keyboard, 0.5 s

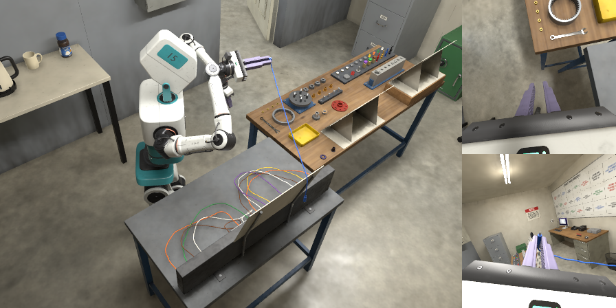R 206 1004 1487, 94 -3 33, 31 42 -85, 11. L 56 1555 1832, 24 95 17, 59 0 -80, 22. Base. Camera 1716, 3 74 68, 100 -4 0

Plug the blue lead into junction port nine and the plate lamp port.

R> d1 f15 w20 k1 q1 j2 x10
